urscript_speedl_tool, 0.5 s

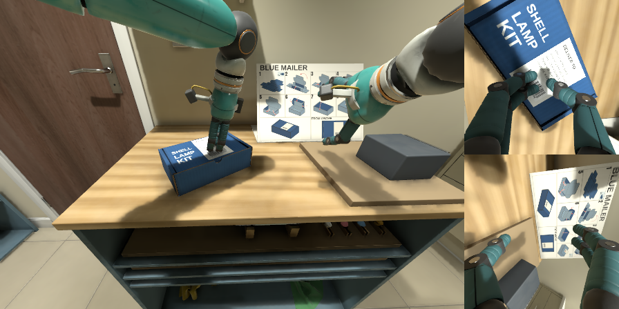R 228 114 362, 2 56 83, 2 -83 56, 100, tips 0 -60 145, 12 57 147, -12 57 147. L -46 193 373, -24 96 14, -3 -15 99, 12, tips 0 16 146, 12 -15 147, -12 -11 145. Base. Head 0 31. Camera 277, 0 52 85, 100 0 0

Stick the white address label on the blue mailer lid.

speedl(in_tool([0.000, 0.000, 0.000, 0.00, 0.00, 0.00]), a=5) # right
rq_move(52) # right
set_thumb([0.000, 0.000, 0.000]) # right
set_index([0.000, 0.000, 0.000]) # right
set_middle([0.000, 0.000, 0.000]) # right
speedl(in_tool([-0.005, -0.006, -0.004, 0.03, 0.36, 0.06]), a=5) # left
rq_move(222) # left
set_thumb([0.000, 0.000, 0.000]) # left
set_index([0.000, 0.000, 0.000]) # left
set_middle([0.000, -0.008, 0.001]) # left
set_base([0.000, 0.000, 0.000])
set_head([0.00, 0.00])
